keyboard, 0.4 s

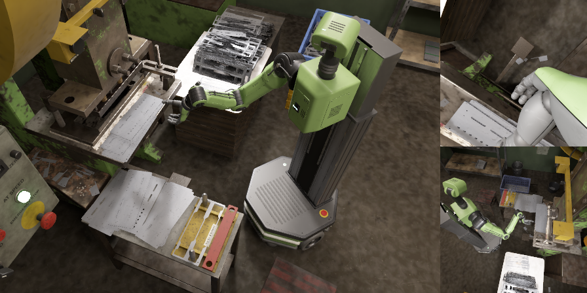R -222 1168 1102, -90 28 34, 26 96 -10, 72, tips 15 3 124, 21 90 126, 4 90 125, -12 91 121. Base. Camera 1978, 1 79 61, 100 -1 0

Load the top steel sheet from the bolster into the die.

> a41 f38 s21 k2 l5 x1 B 0 0 0.1
